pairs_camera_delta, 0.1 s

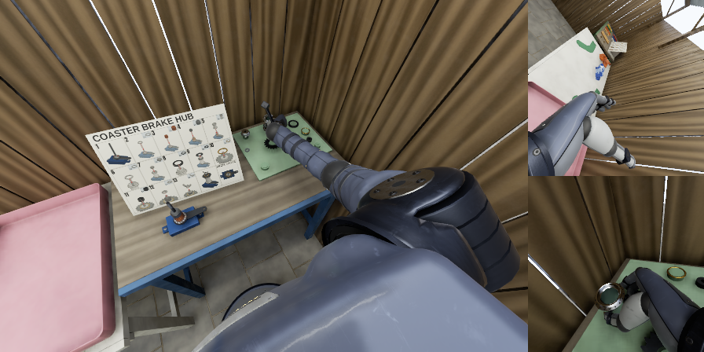R 28 -254 940, -47 -12 88, 79 -51 35, 21, tips 15 21 124, 14 69 125, 7 44 70, -10 40 62, -21 40 56. L -610 98 151, -60 -69 41, 75 -66 -2, 96, tips 15 12 123, 21 -106 124, 4 -106 125, -13 -107 122, -28 -104 102. Base. Head -36 55. Camera 1518, 0 -58 -82

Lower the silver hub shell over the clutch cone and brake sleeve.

R: position x=+0 y=+0 z=+0 grip=-15 thumb thumb_x=+3 thumb_y=+30 thumb_z=-9 index index_x=+5 index_y=-28 index_z=-10 middle middle_x=+0 middle_y=+0 middle_z=-2 ring ring_x=+0 ring_y=+0 ring_z=-3 little little_x=+0 little_y=+0 little_z=-2 | L: position x=+0 y=+0 z=+0 | base forward=+0 left=+0 turn_left=+0.0 | head pan=+0.1 tilt=+0.0
